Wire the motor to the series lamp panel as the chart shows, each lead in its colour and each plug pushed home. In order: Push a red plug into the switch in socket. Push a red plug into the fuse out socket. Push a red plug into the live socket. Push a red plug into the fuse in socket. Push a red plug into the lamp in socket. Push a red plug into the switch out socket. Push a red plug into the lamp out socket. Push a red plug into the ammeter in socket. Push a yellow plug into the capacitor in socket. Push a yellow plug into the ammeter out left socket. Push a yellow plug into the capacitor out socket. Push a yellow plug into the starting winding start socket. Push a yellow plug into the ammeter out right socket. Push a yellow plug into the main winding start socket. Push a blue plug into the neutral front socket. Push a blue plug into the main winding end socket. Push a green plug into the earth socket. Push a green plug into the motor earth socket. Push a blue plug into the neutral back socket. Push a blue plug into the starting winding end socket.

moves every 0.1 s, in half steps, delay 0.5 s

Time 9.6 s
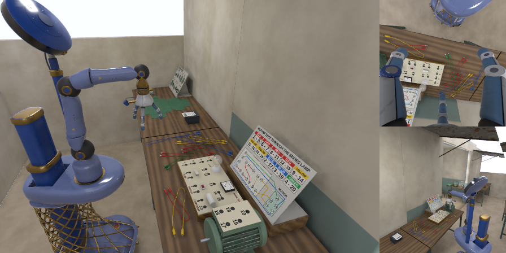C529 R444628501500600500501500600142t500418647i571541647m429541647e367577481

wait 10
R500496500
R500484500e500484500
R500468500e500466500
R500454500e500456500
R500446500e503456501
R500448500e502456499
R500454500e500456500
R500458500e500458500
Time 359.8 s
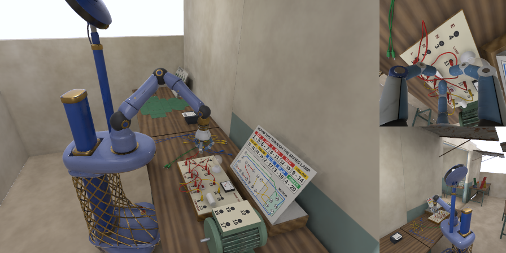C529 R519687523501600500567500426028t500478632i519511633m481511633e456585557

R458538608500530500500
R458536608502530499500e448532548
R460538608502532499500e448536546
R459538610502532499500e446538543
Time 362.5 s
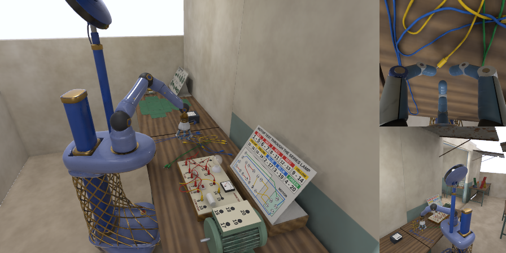C529 R490715598500600500499500400028t500478632i519511633m481511633e435596580

Re515496485
R500500500
hold
hold
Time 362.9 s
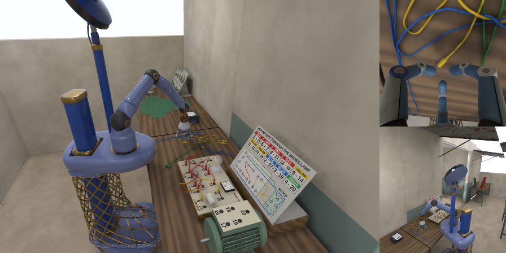C529 R490715598500600500499500400028t500478632i519511633m481511633e443591573

R502510499
R505522497
R509534495
R511542494500498500500
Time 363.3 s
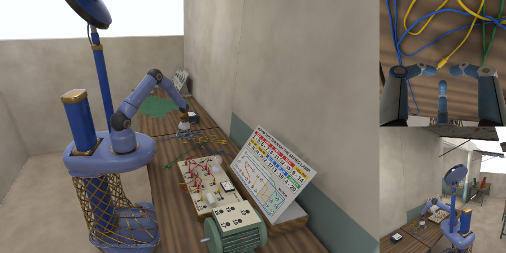C529 R490715598500600500499500400028t500478632i519511633m481511633e448590569

R506540494
R504534498
R502524499
R500516500
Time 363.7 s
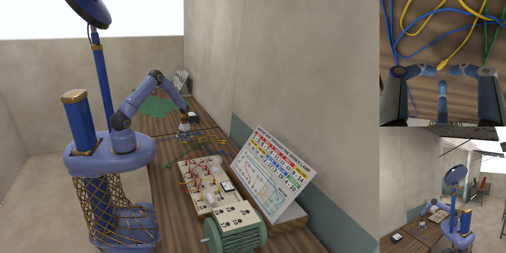C529 R491719598500600500499500400028t500478632i519511633m481511633e450593570

R500508500
hold
Rt500500501
hold
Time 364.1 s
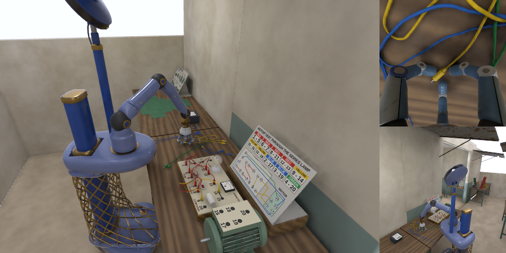C529 R492727597500600500500500400028t500478632i519511632m481511632e453598572

Rt500503501i498499501m502499501
R499506498t500508501i493496501m507496501
R499504498t500503500i497498500m503498500
Rt500506496i491495494m509495494
Rt500513491i483490486m517490486
Rt500517489i479487481m521488481
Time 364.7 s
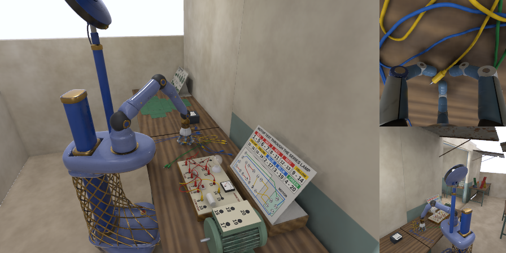C529 R492727597500600500500500400027t500479632i519511632m481511632e453598572

Ri484489486m517489485
Rt500514492i486489488m513489488
Rt500510495i490492492m509491492
R500498500
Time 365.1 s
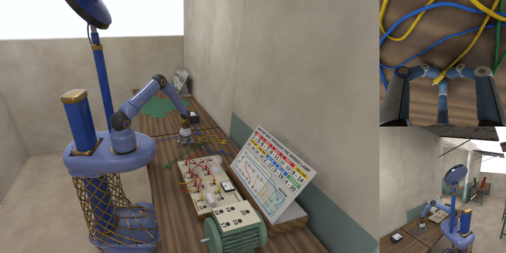C529 R492727597500600500500500400012t500485630i511507629m488507629e453598571

R500496500
R500490500
R500478500
R500456500
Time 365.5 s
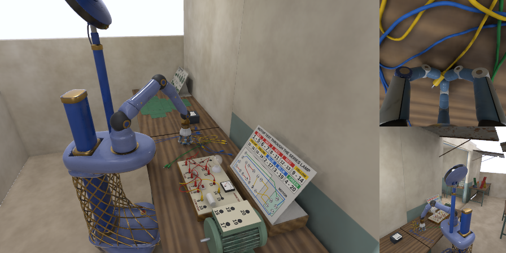C529 R492728597500600500500500400007t500487630i508507628m493508629e453599572

R500440500
R500440500t500511493i489491490m510490490
R500456500t500512492i487490488m512489488
R500476500i487490489m511490489
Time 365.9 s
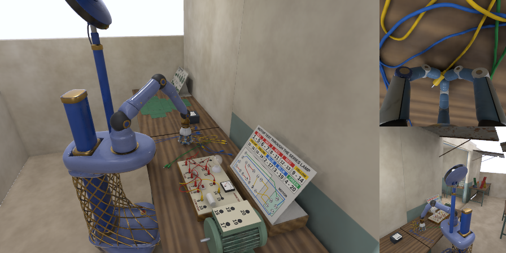C529 R492725597500600500500500400007t500487630i508507629m493508629e452597571

Rt500510494i490492491m508491491
hold
Ri490492491
hold
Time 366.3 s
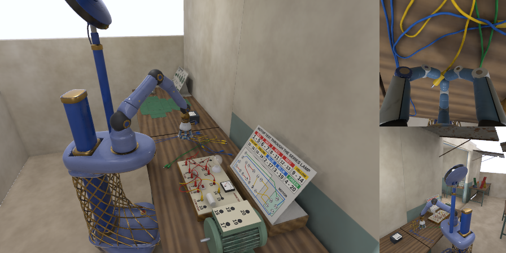C529 R492714597500600500500500400007t500487630i508507629m493508629e448589568

R502498499
R504492500
R507486501500498500500t500509494
R512478501m508491492
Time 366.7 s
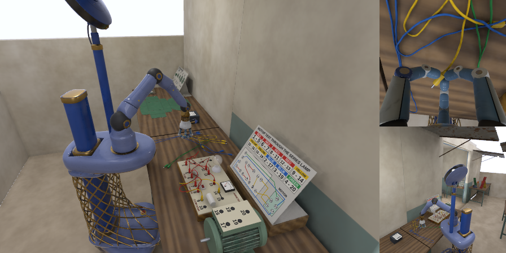C529 R492713597500600500500500400007t500487630i508507629m493508629e448589568

R519468501500496500500
R526456502500496500500
R531446504500496500500
R539434504501494502500
R546424505501492502500
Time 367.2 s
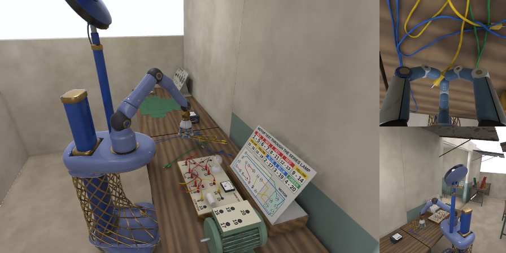C529 R493711597500600500501500400007t500486630i508507629m493508629e448588567

R550414505500490500500
R552404504498490501500t500511493i489491489m510490489
R549396503498490501500t500513492i487490488m512489488
R545392503500490500500t500514490i485489485m513488485
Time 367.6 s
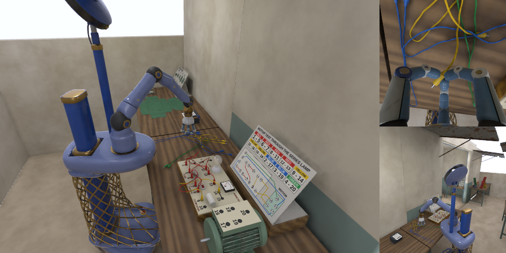C529 R499701598500600500504500400007t500486630i508507629m493508629e448584564

R538390503500490500500
R533390503500490500500t500514491
R526388502502488499500
R520386499503488496500
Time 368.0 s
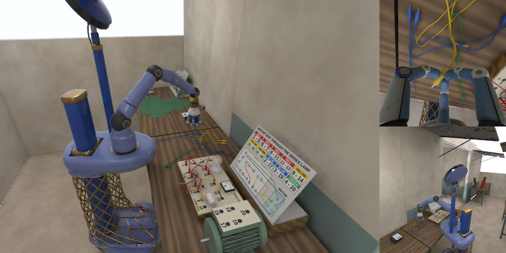C529 R510681599500600500511500401007t500487630i508507629m493508629e450581559

R511382499503488494500
R506382499504488491500
R503382496508488489500
R500380496510488485500
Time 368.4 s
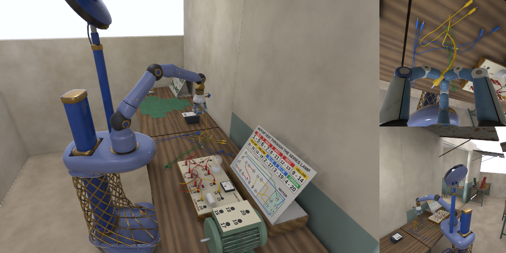C529 R518657599500600500519500402007t500487630i508507629m493508629e451579556

R498382496513490482500
R498382496514488479500
R497382495514488475500t500510494i489491490m509490490
R496380493516488471500t500508495i491492492m507491492
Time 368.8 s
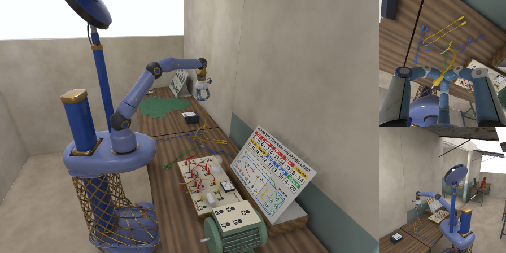C529 R520632599506600504528502404007t500487630i508507629m493508629e449575551

R493382490518490470500
R492382489516490471500t500509495
R490384485515490469500
R486384482515490469500
